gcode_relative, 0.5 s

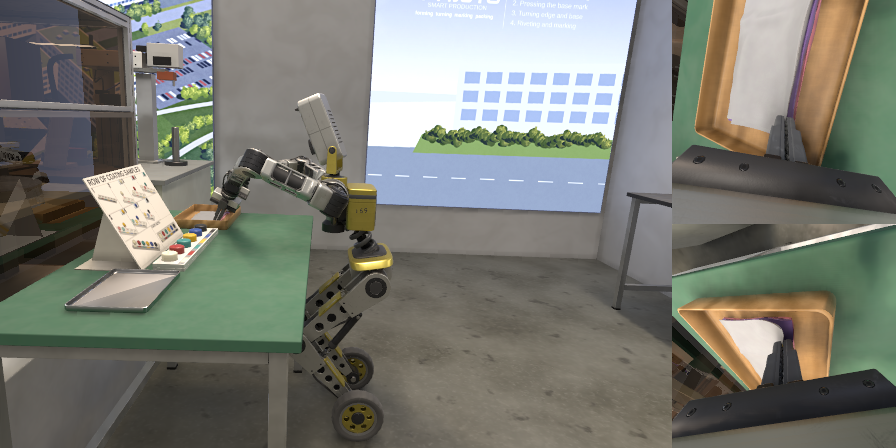R 512 -275 37, 42 29 -86, -90 -1 -44, 2. L 512 -67 36, 43 -29 -85, -89 -1 -45, 2. Base. Camera 101 1837 460, -4 -97 -22, -100 3 5

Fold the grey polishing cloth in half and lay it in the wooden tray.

T1 G91 G1 X-2.4 Y-0.4 Z-0.9 A0.1 B-0.1 C0.0 S25.1
T2 G91 G1 X-1.9 Y0.2 Z-0.7 A0.1 B0.4 C0.0 S28.0
